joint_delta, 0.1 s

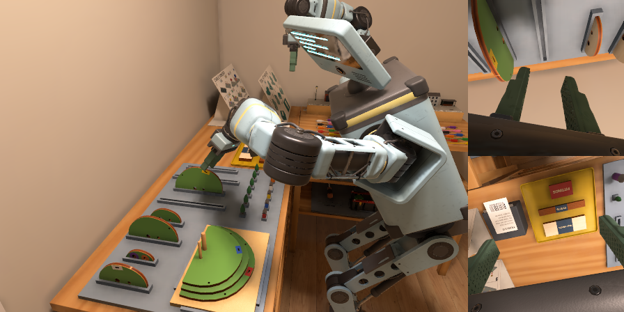R joints 26 142 42 105 149 -98 42, 352 -251 395, 0 0 -100, 0 100 0, 110. L joints 145 46 -105 117 70 -78 54, 570 214 172, 58 8 -81, 24 93 27, 36. Torso joints 353. Base. Camera 288 1016 635, 21 -86 -46, -97 -23 -2

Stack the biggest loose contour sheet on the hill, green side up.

R500499500501500500500500 L487428515424570496553500 B500500500
